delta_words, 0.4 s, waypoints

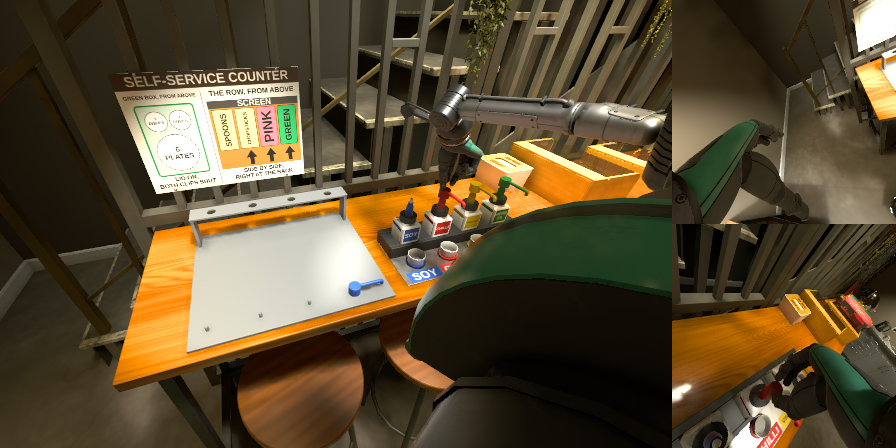R 274 335 634, 0 100 0, 71 0 70, 16, tips 15 32 125, 24 62 125, 6 63 125, -10 40 66, -21 39 59. L -492 -13 -126, 0 100 0, 71 0 -71, 96, tips 15 12 123, 21 -106 124, 4 -106 125, -13 -107 122, -28 -104 102. Base. Head -45 36. Camera 524, 0 59 81, 100 -1 0

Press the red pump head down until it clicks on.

R right 0 open 19t500491500i500509500m500509500r500500500l500500500 L away 1 B500500500
